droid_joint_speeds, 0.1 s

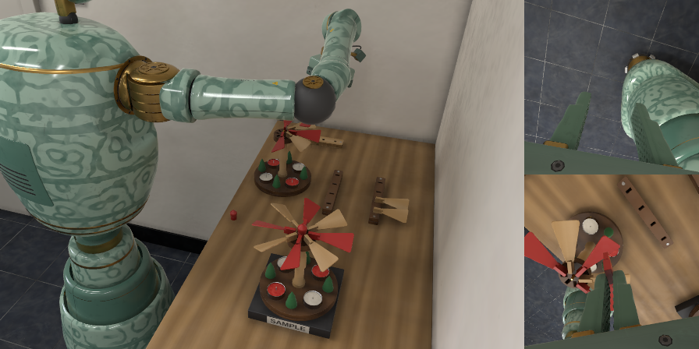R joints 96 70 -79 91 -126 126 -11, 459 -422 1064, -7 13 -99, -19 -97 -12, 6. L joints 58 -24 122 141 111 114 -145, 125 379 799, 0 0 -100, 33 -95 0, 44. Torso joints 335. Base. Camera -535 -897 1631, 67 45 -59, 55 -83 0

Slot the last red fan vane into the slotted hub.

[-0.15, -0.03, 0.19, 0.51, 0.69, -0.33, 2.43, 1.00, 0.00, 0.00, 0.00, 0.01, 0.00, 0.01, -0.01, 0.60, -0.002, 0.000, 0.000, 0.00]
